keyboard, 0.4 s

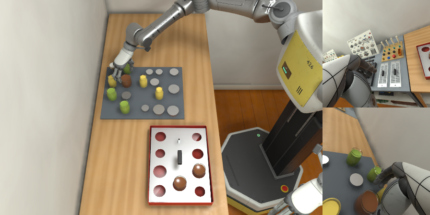R -187 1180 984, 0 100 0, -69 0 -72, 72, tips 11 7 134, 26 95 135, 7 95 136, -11 44 71. L 377 906 245, 0 100 0, 85 0 52, 104, tips 9 10 133, 25 -112 135, 6 -113 135, -11 -113 131. Base. Camera 1268, 0 83 55, 100 0 0

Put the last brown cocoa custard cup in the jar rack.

R> f10 w1 x8 thumb 1 5 1 index 0 -4 0 middle 0 -4 0
